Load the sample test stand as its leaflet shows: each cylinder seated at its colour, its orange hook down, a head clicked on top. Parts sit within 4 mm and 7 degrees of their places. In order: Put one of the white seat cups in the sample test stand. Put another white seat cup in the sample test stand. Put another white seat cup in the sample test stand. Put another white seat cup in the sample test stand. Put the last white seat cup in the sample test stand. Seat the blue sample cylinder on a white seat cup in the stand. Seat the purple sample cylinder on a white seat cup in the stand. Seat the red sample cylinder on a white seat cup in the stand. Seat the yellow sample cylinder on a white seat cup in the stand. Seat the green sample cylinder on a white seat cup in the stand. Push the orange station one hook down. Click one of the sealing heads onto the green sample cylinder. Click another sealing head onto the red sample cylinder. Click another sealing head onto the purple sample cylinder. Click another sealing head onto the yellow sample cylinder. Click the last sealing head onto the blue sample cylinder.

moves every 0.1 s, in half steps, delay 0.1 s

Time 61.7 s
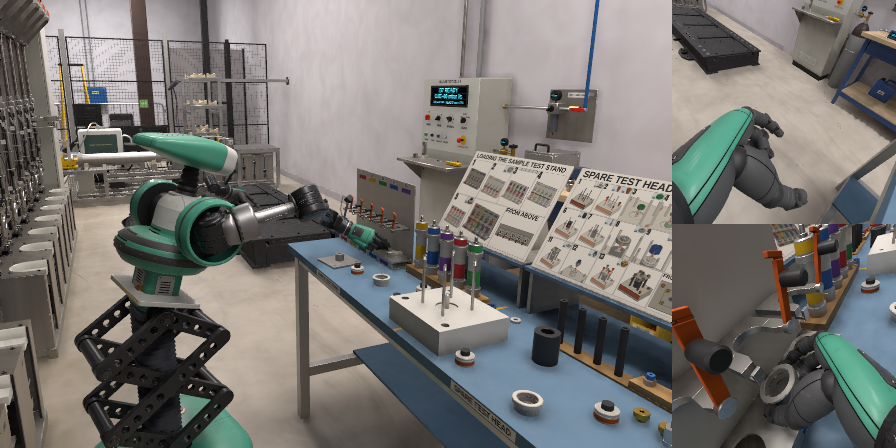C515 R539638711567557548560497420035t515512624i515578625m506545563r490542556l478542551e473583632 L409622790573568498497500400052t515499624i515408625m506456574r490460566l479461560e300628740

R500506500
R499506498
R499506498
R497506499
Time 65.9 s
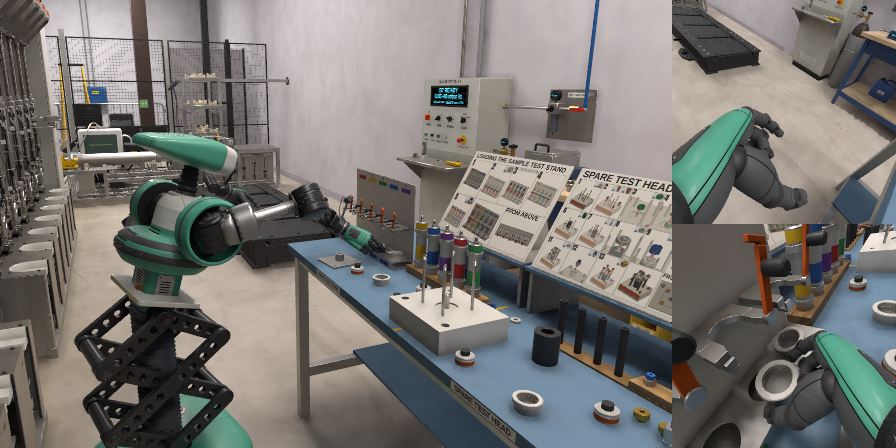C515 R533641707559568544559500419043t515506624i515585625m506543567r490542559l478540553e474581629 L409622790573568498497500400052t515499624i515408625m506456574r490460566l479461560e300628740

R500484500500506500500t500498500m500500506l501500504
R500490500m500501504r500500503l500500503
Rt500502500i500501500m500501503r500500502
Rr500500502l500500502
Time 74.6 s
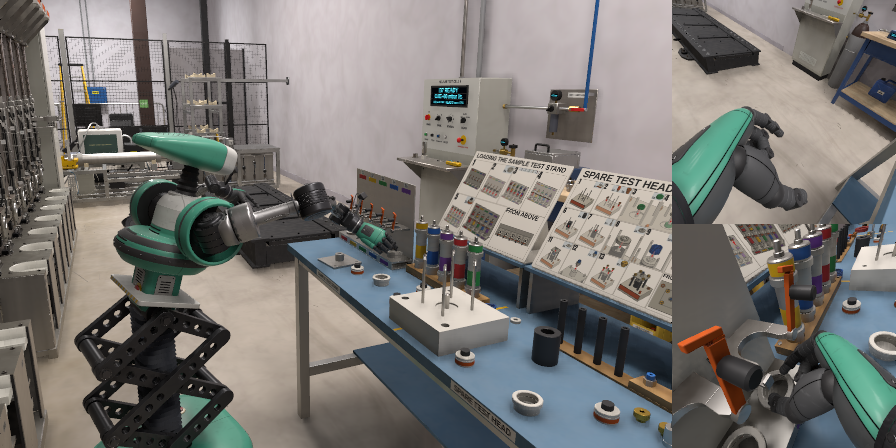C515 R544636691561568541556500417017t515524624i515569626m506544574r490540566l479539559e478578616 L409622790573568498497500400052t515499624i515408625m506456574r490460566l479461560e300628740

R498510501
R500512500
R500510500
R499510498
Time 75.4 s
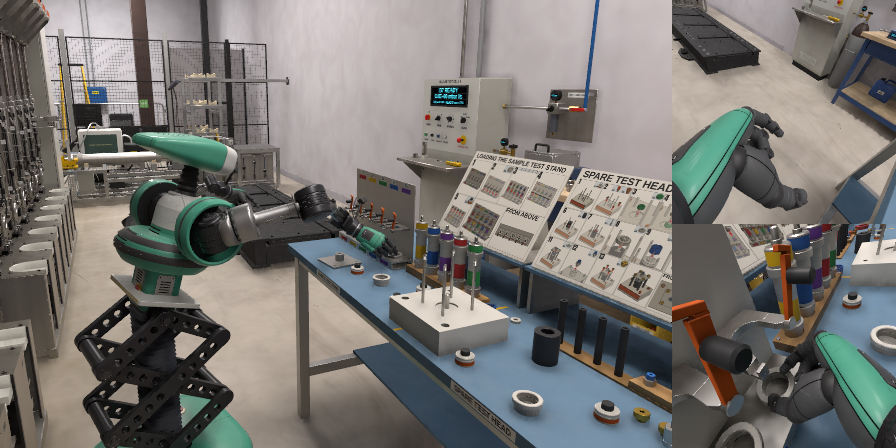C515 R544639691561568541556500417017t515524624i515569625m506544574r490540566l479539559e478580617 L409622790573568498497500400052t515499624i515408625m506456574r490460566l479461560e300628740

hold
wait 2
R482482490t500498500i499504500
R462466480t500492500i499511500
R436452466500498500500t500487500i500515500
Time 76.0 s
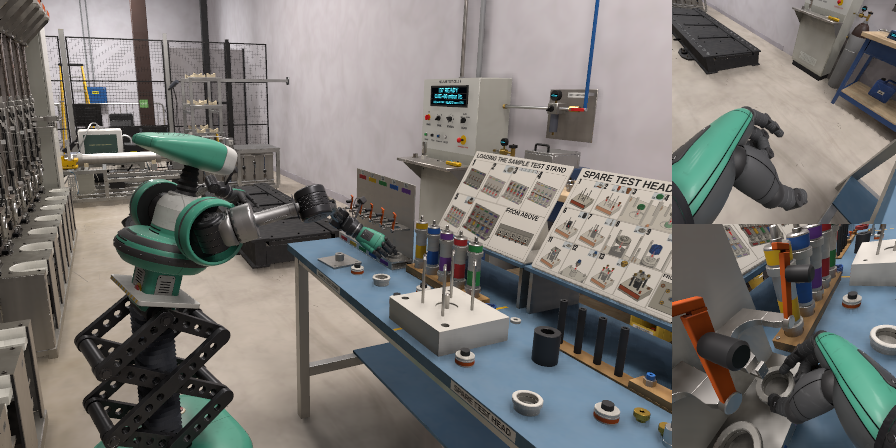C515 R541637689561568541556500417022t515522624i515573625m506544574r490540566l479539559e478577614 L409622790573568498497500400052t515499624i515408625m506456574r490460566l479461560e300628740

R424452449t500483500i500516500
R440444431500494500500t500485500i500513500
R469432418500492500500t500490500i500508500
R499418417501490502500e488490382
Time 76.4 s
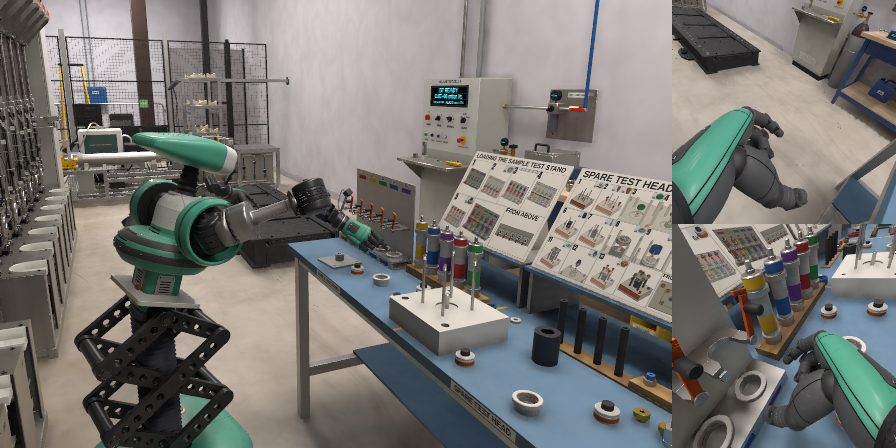C515 R529626677559568543559500419049t515503625i515591626m506544574r490540566l479539559e477571597 L409622790573568498497500400052t515499624i515408625m506456574r490460566l479461560e300628740

R518408424500488500500e485506390
R533400437500488500500e482508409
R538396448500488500500e483510429
R542392457500490500500e487512447
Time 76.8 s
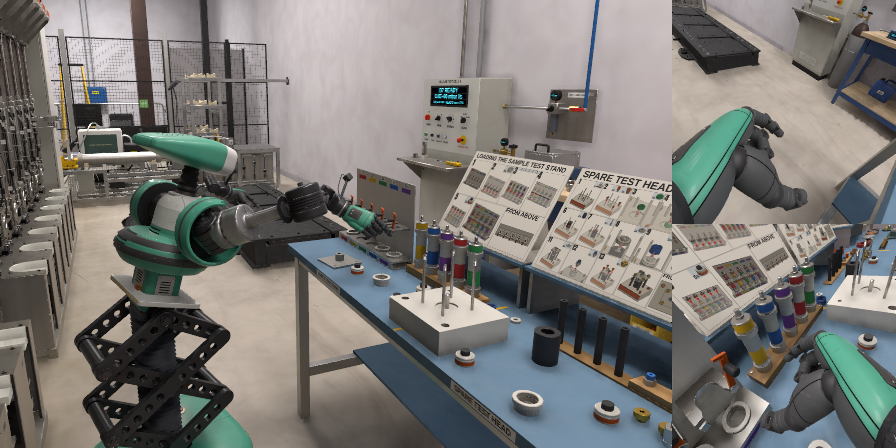C515 R533609665555568548565500424051t515502625i515592626m506544574r490540566l479539559e474572578 L409622789573568498497500400052t515499624i515408625m506456574r490460566l479461560e300628740

R547398463500488500500e489506466
R560404477499488498500
R567416493499488498500
R562444511499490498500
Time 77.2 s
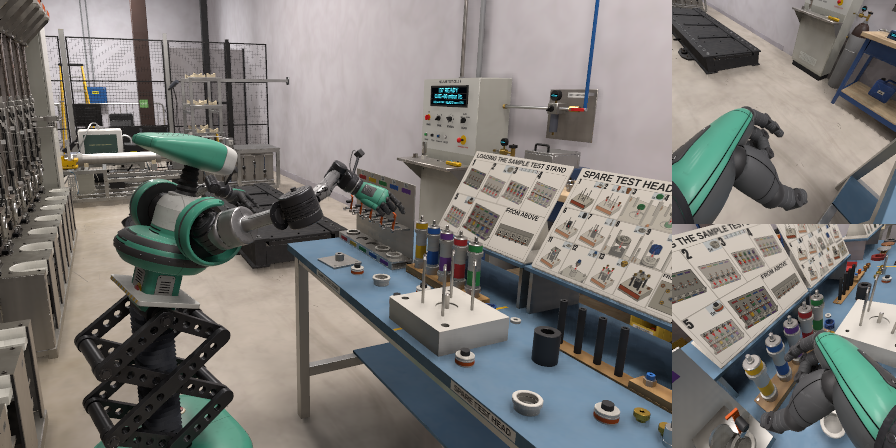C515 R544590659551569552571500430051t515502625i515592626m506544574r490540566l479539559e473571574 L409622789573568498497500400052t515499624i515408625m506456574r490460566l479461560e300628740

R551472520500492500500
R531492519
hold
R501502502501500497500
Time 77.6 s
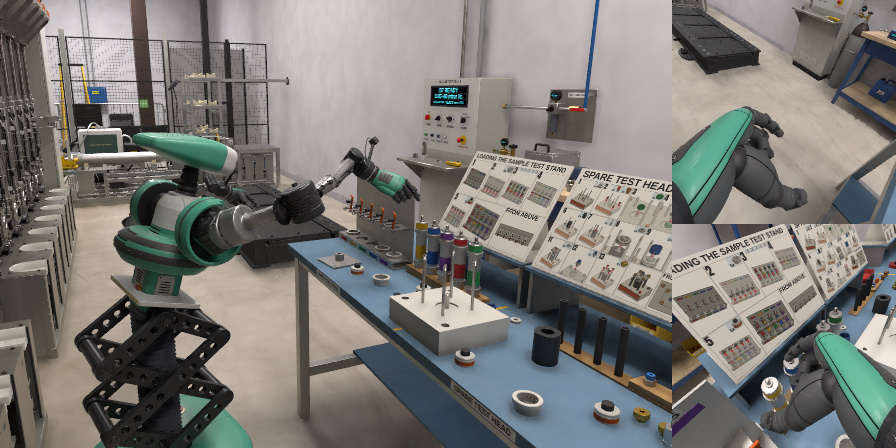C515 R553584662548569554574500433051t515502625i515592626m506544574r490540566l479539559e474570579 L409622790573568498497500400052t515499624i515408625m506456574r490460566l479461560e300628740

hold
hold
B500498497
B498491490
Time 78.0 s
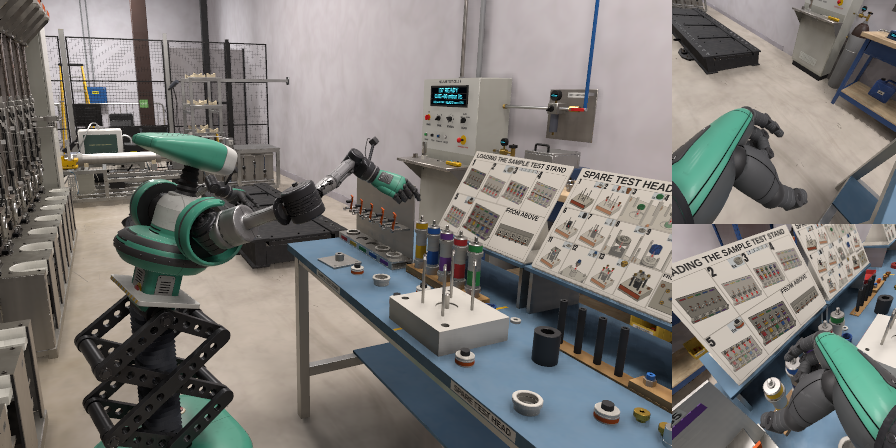C515 R552584662549568555575500433051t515502625i515592626m506544574r490540566l479539559e474570578 L409622790573568498497500400052t515499624i515408625m506456574r490460566l479461560e301628740

B496480478
B494468466
B493459455
B490451446
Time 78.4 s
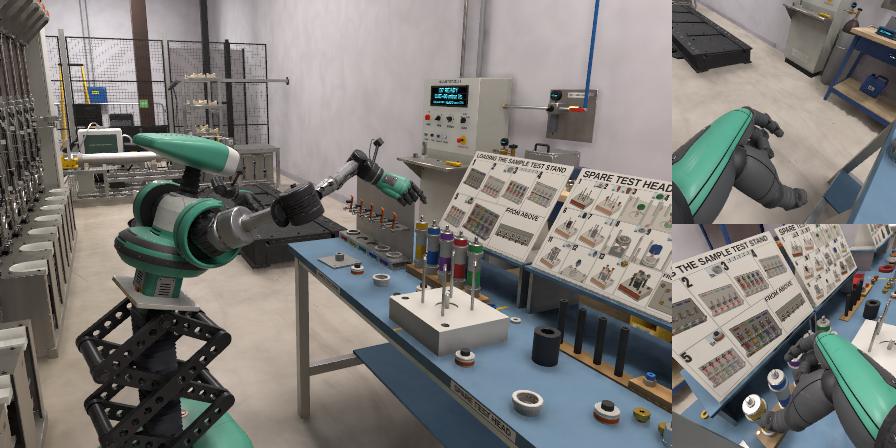C515 R558584641553568551570499428051t515502625i515592626m506544574r490540566l479539559e474570558 L424622778573568493490500400052t515499624i515408625m506456574r490460566l479461560e316628734

B488446439
B487441435
R496496495 B487440432
B487439432
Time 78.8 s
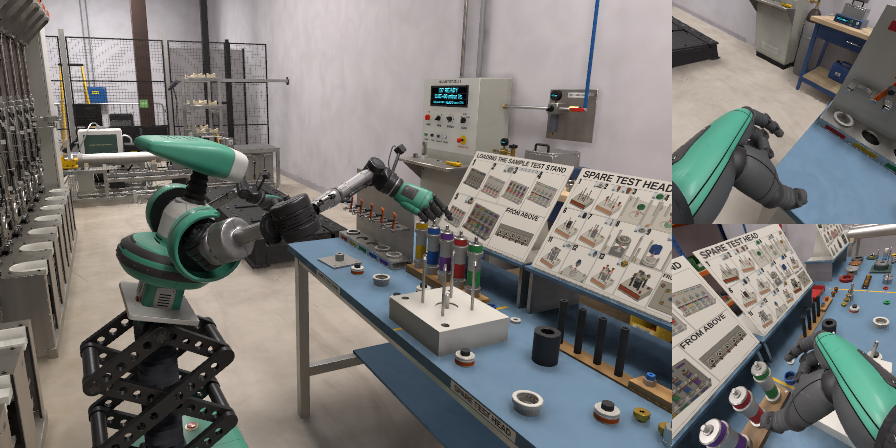C515 R568584578561568540555500416051t515502625i515592626m506544574r490540566l479539559e470570517 L462622738570568479471500404052t515499624i515408625m506456574r490460566l479461560e344628718

B488442435
B489447441
B490454449
B492462458
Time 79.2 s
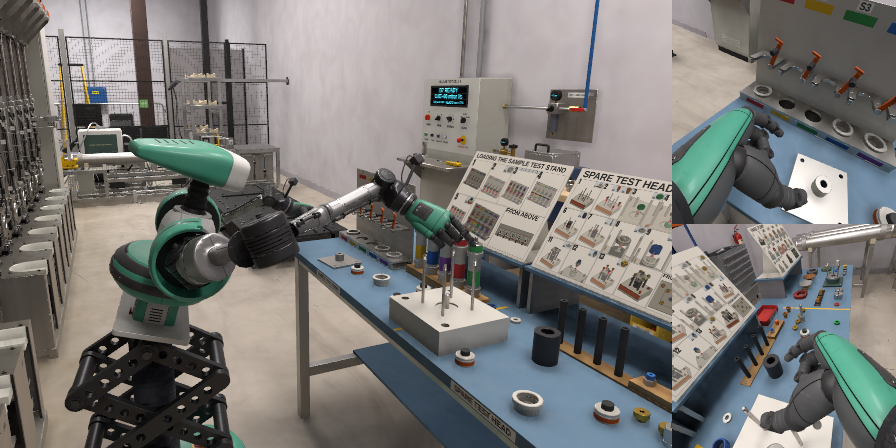C515 R566585528567568530541500409051t515502625i515592626m506544574r490540566l479539559e458570480 L486622702566569469457500410052t515499624i515408625m506456574r490460566l479461560e369628699

B495472469
B498483481
hold
hold
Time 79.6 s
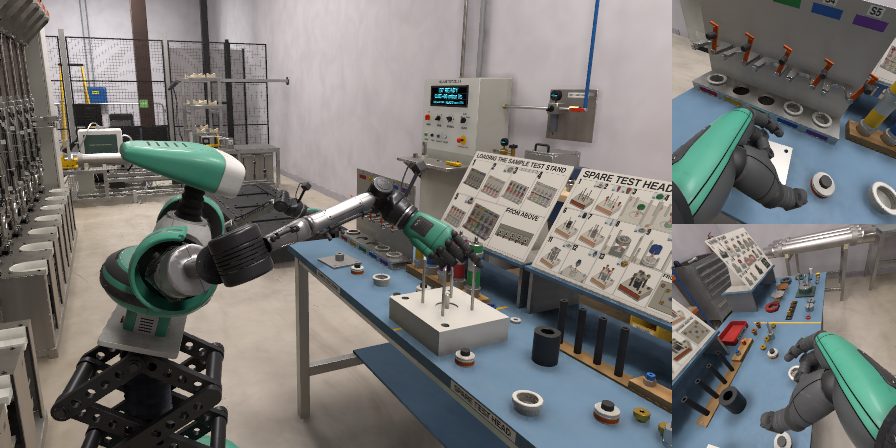C515 R562584503569568525534500406051t515502625i515592626m506544574r490540566l479539559e453570466 L496622683563569464450500413052t515499624i515408625m506456574r490460566l479461560e377628691

hold
hold
hold
hold
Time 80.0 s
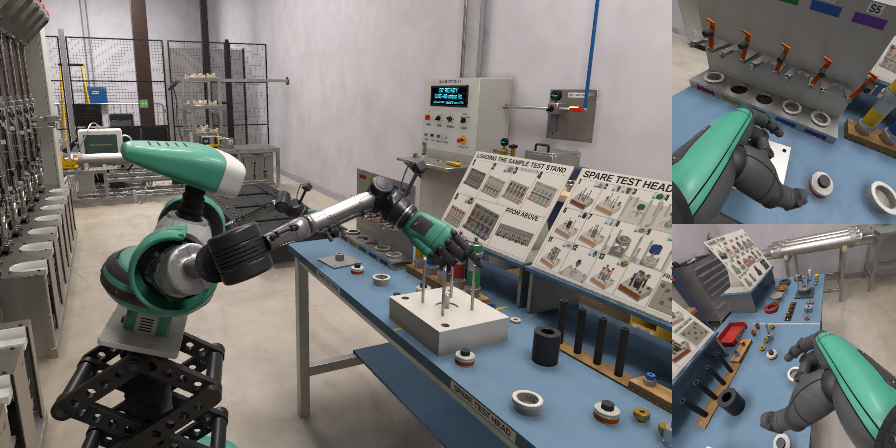C515 R562584503569568525534500406051t515502625i515592626m506544574r490540566l479539559e453570467 L496622683563568464450500413052t515499624i515408625m506456574r490460566l479461560e377628691

hold
hold
hold
hold
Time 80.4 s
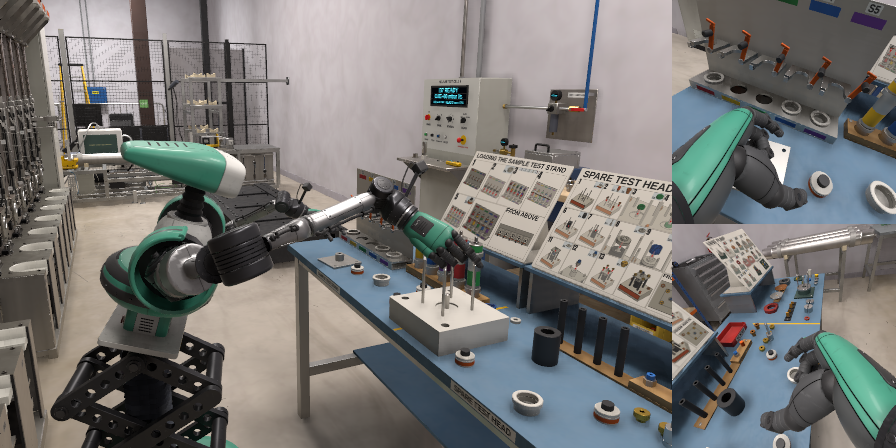C515 R562584504569568525534500406051t515502625i515592626m506544574r490540566l479539559e453570467 L496622684563568464450500413052t515499624i515408625m506456574r490460566l479461560e377628691

R503520483500498500500 L510486478500498500500
R509540467500496500500 L520474458500496500500
R510554456500496500500 L529472443500496500500
R510550456500496500500 L530480440500496500500
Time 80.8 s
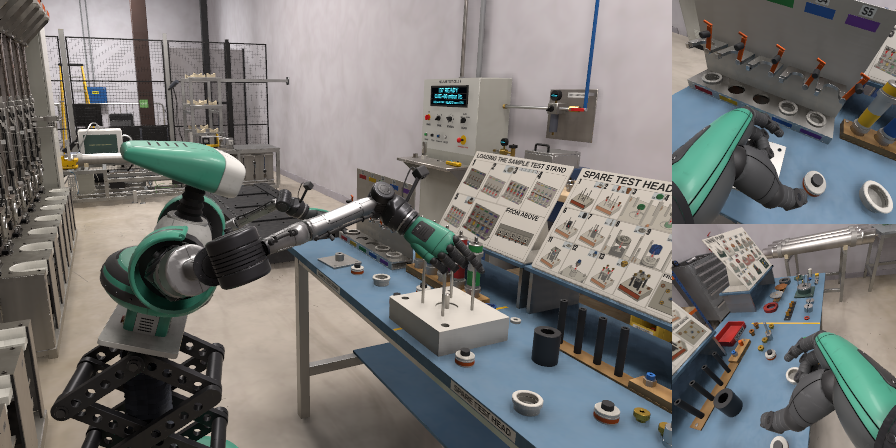C515 R564591499568568526536500407051t515502625i515592626m506544574r490540566l479539559e452574464 L499619677564568465452500412052t515499624i515408625m506456574r490460566l479461560e381620695

R509548458500496500500 L527488444500494500500e538434520
R510554456500496500500 L529498443500494500500e562500500
R513572443500494500500 L536514426499492498500e594572474
R519588432500494500500 L547534406498492501500e612594457
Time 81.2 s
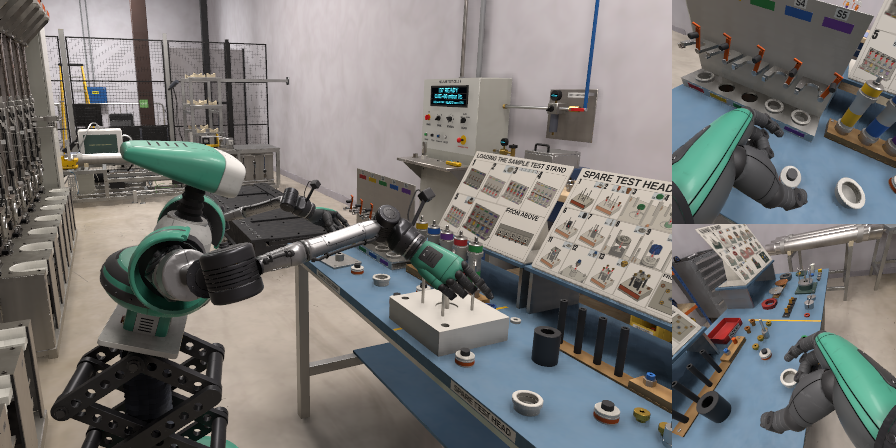C515 R565600491567568528538500408051t515502625i515592626m506544574r490540566l479539559e449580459 L504618667565569468456500410052t515499624i515408625m506456574r490460566l479461560e393619695

R520594425500492500500 L549550400500492500500
R519592425500492500500 L544552414500492500500
R517590426501492497500 L529548434500494500500
R516582435501494497500 L518532457
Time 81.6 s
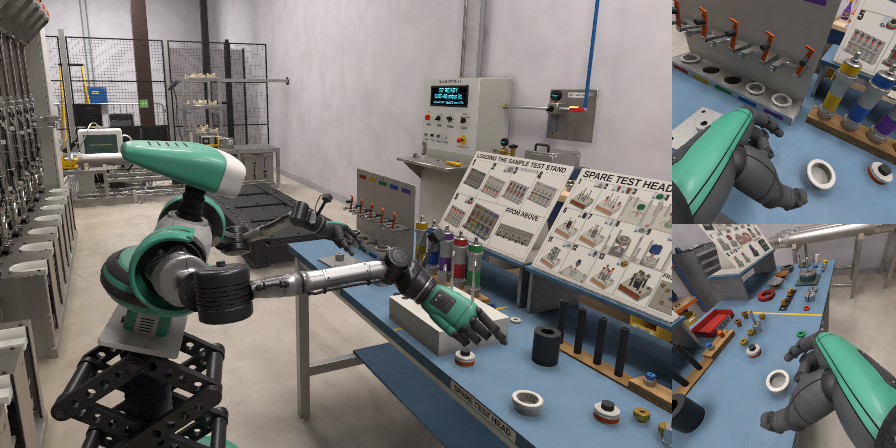C515 R570621475566568532544500410051t515502625i515592626m506544574r490540566l479539559e446587456 L514628648567569472461500408052t515499624i515408625m506456574r490460566l479461560e411632685

R512568448500496500500 L509518481499498498500
R508546465
R502522481500498500500 L498502501500500500500
hold
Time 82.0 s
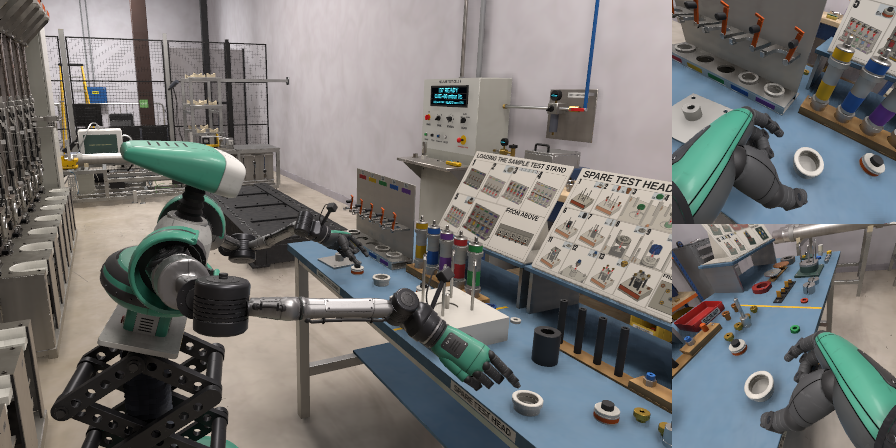C515 R572631467565568534546500411051t515502625i515592626m506544574r490540566l479539559e446590455 L515631645568568472462500407052t515499624i515408625m506456574r490460566l479461560e412634683

hold
L500498500
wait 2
R501498502
hold
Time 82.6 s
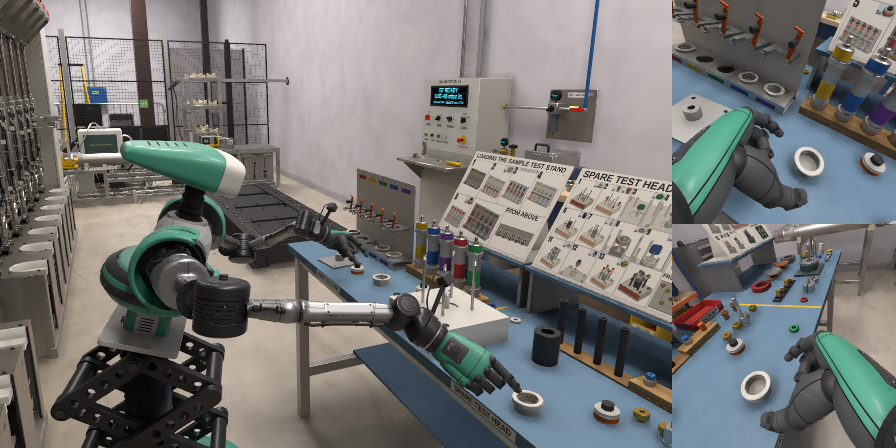C515 R572632467565568534546500411051t515502625i515592626m506544574r490540566l479539559e446590455 L515631645568568472462500408052t515499624i515408625m506456574r490460566l479461560e412634683

hold
hold
R513510505 L513512500
R529522506e532492523 L529524500
R548538509 L546538499
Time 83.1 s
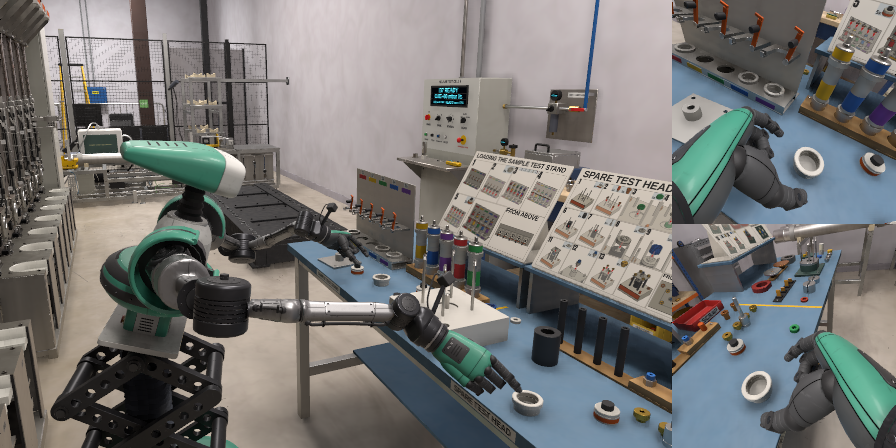C515 R573633468565568534546500411051t515502625i515592626m506544574r490540566l479539559e449589457 L517632645568568472462500408052t515499624i515408625m506456574r490460566l479461560e413635682

R557546509 L554546497
R555548514 L552548494e522512477
R544544515 L543544493
R532536512 L532534492
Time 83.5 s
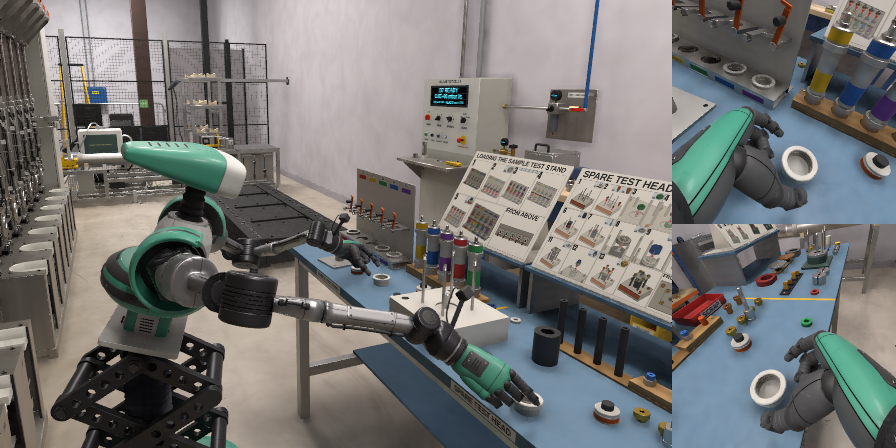C515 R585643470565568534547500412051t515502625i515592626m506544574r490540566l479539559e460591467 L528642644567568472462500408052t515499624i515408625m506456574r490460566l479461560e418638678

R521530508 L521528493
R511516506 L511514495
R503506503 L504504498
hold
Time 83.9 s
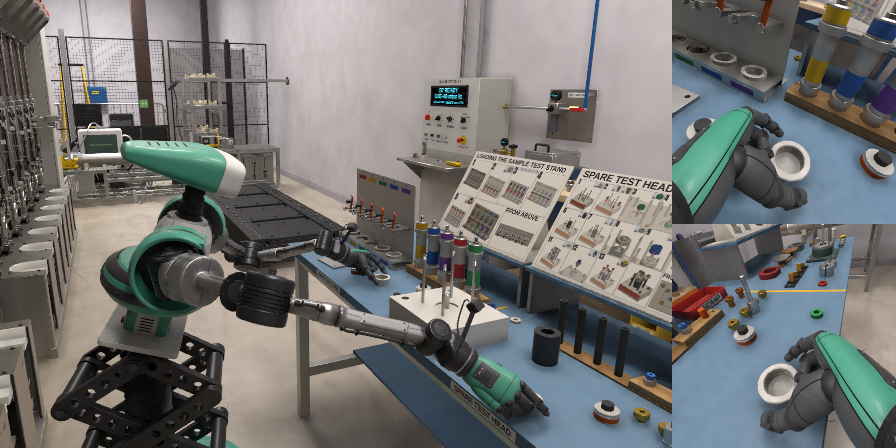C515 R588647471565568534546500411051t515502625i515592626m506544574r490540566l479539559e463593470 L531646643567568472462500408052t515499624i515408625m506456574r490460566l479461560e419640676

hold
hold
L500500500
hold
hold
R499500498
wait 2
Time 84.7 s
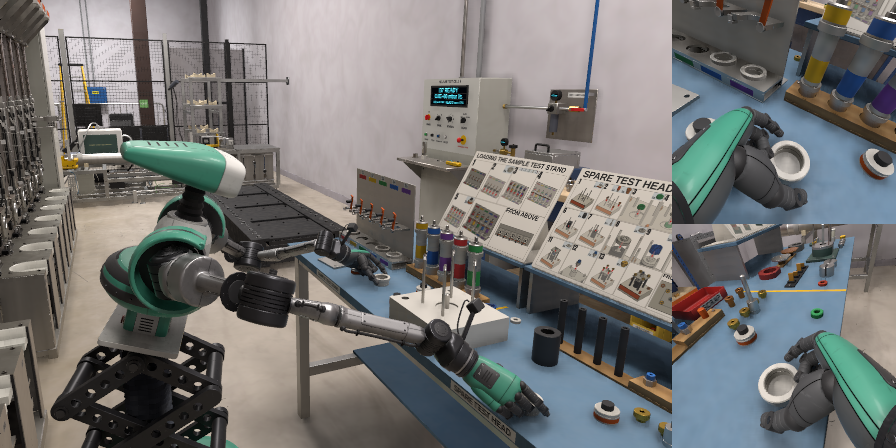C515 R588647471565568534546500411051t515502625i515592626m506544574r490540566l479539559e463593470 L531646643568568472462500408052t515499624i515408625m506456574r490460566l479461560e419640676

hold
R500496500
R500494500
hold
hold
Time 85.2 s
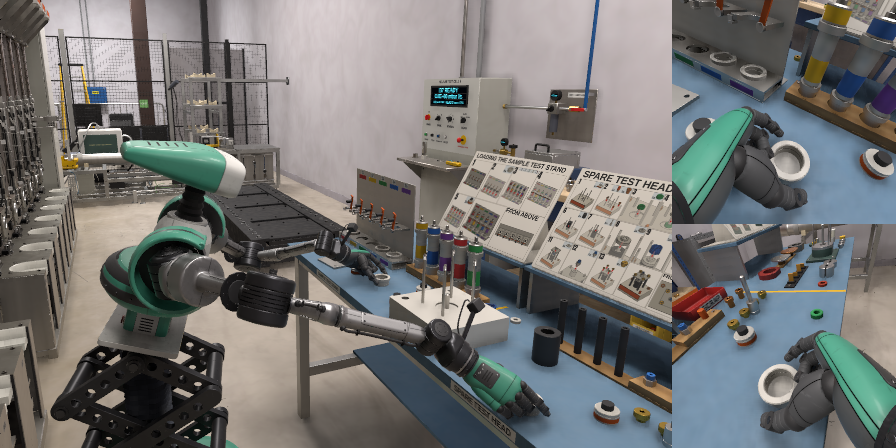C515 R588646471565568534546500411051t515502625i515592626m506544574r490540566l479539559e463593470 L531646643568568472462500408052t515499624i515408625m506456574r490460566l479461560e419640676

hold
Rt500505500i500495500 Lt501494500i500507500
Rt500510500i500490500 Lt501489500i500512500
Rt500511500i500489500 Lt500488500i500513500
Rt500510500i500489500 Lt500489500i500513500
Rt500510500i500488500 Lt500494500i500505500
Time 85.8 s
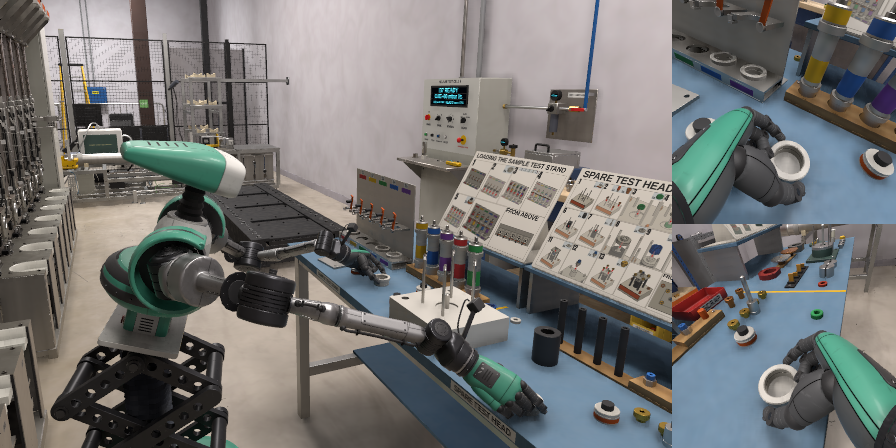C515 R588646471565568534546500411036t515511625i515581626m506544574r490540566l479539559e463593470 L531646643568568472462500408035t515489624i515420625m506456574r490460566l479461560e419640676

Rt500502500i500497500m500500499r500500499 Lt500496500i500505500r500500499l500500499
Rt500508499i501492499m500500497r500500497l500500498 Lt501489499i501511499m500500497r500500497l500500498
Rt501515498i502486498 Lt501484498i502516498l501500497
Ri502485498m500500497r500500497l501500497 L500498500t501485498m500500497r500500497
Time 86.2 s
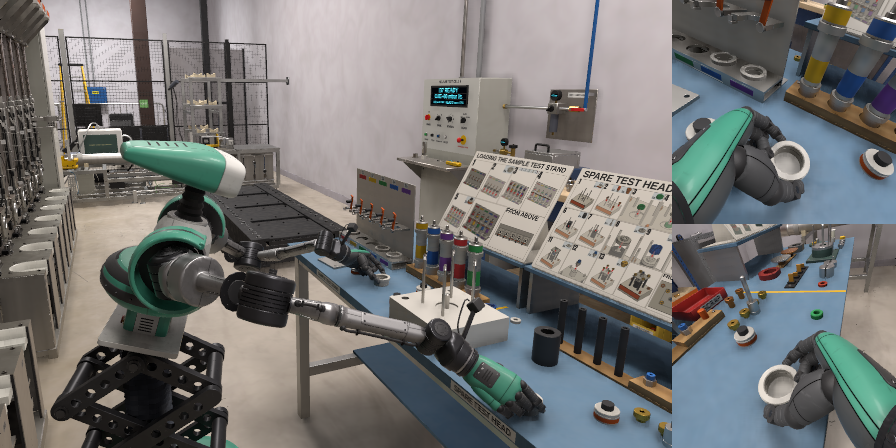C515 R588646471565568534546500411035t515512625i515580626m506544572r490540564l479539558e463593470 L531646643568568472462500408034t515488624i515421626m506456572r490460564l479461558e419640676

R498498501t501518498i502483498m500500497r500500497 Lt501483498i502518497m500500497r500500497l501499497
R498482501i501483497m500500497l501501498 L498484501t501484498m500500497r500500497
R496458502m500500497r500500497l500500498 L498460501m500500497r500500497l500500498
R487432515500502500500m500500497l500500498 L492436512500496500500m500500497r500500497l500500498
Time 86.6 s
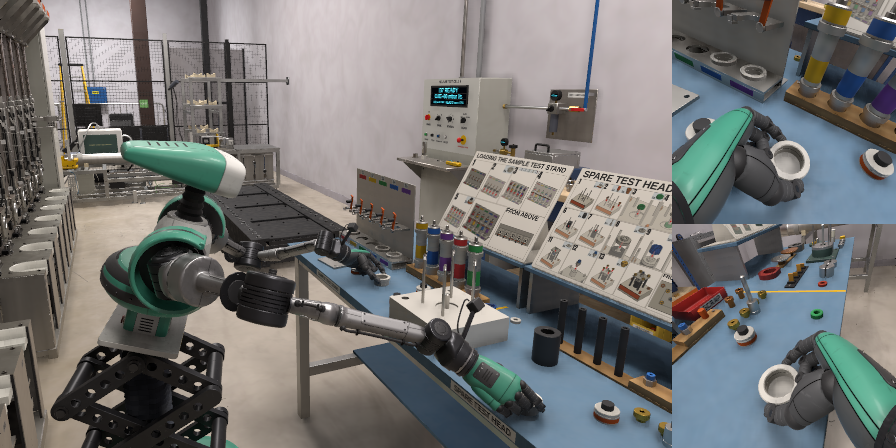C515 R588645471565568534546500411035t515512625i515579625m506544569r490540561l479540555e463592470 L531644643568568472462500408034t515487624i515421625m506456568r490460561l479460555e420639676

R470420536500506500500t501517498m500500497r500501497l500500498 L482420533500490500500e509472516
R454416558500510500500 L470418554500486500500m500500497r500499498l500499498e499466527
R443420572500512500500m500500497r500501497l500501498 L464420570500482500500e490466531
R438432581500512500500 L460432580500480500500e483470530
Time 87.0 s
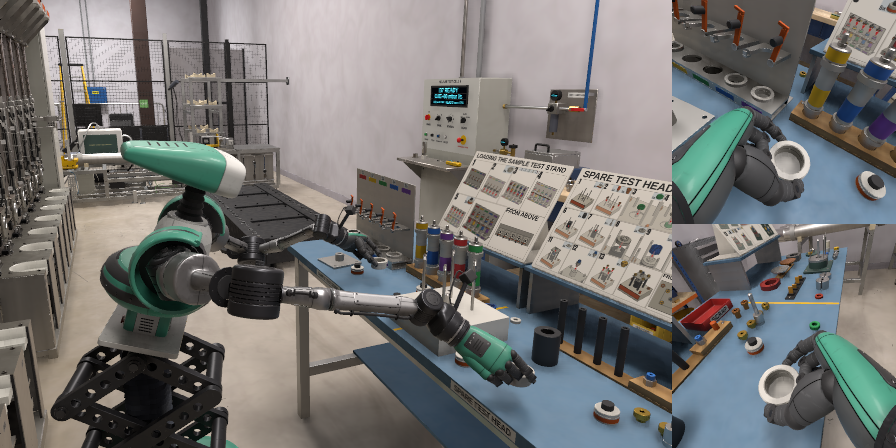C515 R582629479566568531542500409035t515512625i514579625m507544566r490541558l479540553e457585465 L527629651569568477468500405034t515487624i515421625m506456565r490460558l479460553e420633680

R434444586500512500500 L457440588500478500500m500499498r499499499l500499499e475470531
R429458590500512500500m500501499r500501499l500501499 L454456592500478500500e465474534
R427468595500512500500e498476505 L451466595500478500500e456474533
R426478598501512502500e507474515 L450476598500478500500r500499499l500499499e449474532
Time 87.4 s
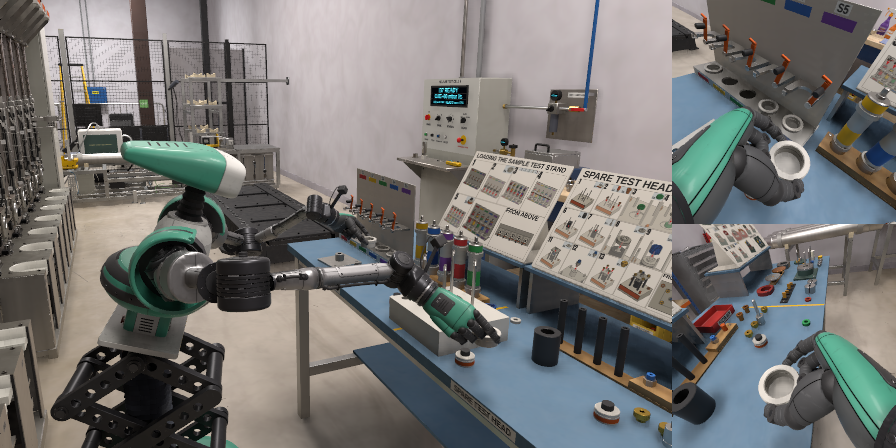C515 R566619498569568524533499406035t515512625i514579625m506545563r490542556l478541551e455581463 L517618671573568489485500401034t515487624i515421625m506455563r490459557l478459552e413628687

R427484600501512502500e514474522 L451480600500478500500e446472531
R424490599501512502500e520476528 L456486586501480502500e451476527
R424492599500512500500e526474537 L467490566501484502500e463480519
R424490599500512500500 L480492542
